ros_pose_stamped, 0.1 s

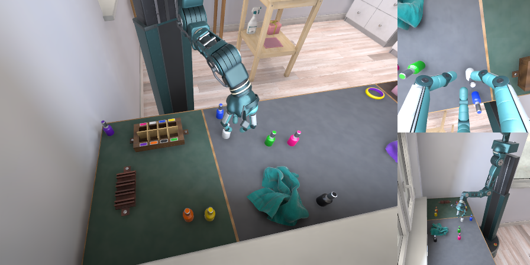R 443 -68 105, -1 -1 -100, -95 -32 1, 32, tips 0 -25 152, 21 12 153, -21 12 153. Base. Camera 689 -418 622, -47 36 -80, 61 79 -1
pose: {position: {x: 0.4429, y: -0.0682, z: 0.1046}, orientation: {x: 0.813, y: -0.583, z: 0.000, w: 0.007}}
gripper: {position: 0.0324}
thumb: {thumb_x: 0.0000, thumb_y: -0.0246, thumb_z: 0.1521}
index: {index_x: 0.0211, index_y: 0.0122, index_z: 0.1526}
middle: {middle_x: -0.0212, middle_y: 0.0122, middle_z: 0.1525}
base: {forward: 0.0000, left: 0.0000, turn_left: 0.000}

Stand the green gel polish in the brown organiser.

pose: {position: {x: 0.4820, y: -0.0248, z: 0.1025}, orientation: {x: 0.854, y: -0.521, z: 0.001, w: 0.003}}
gripper: {position: 0.0325}
index: {index_x: 0.0212, index_y: 0.0122, index_z: 0.1525}
middle: {middle_x: -0.0210, middle_y: 0.0127, middle_z: 0.1525}
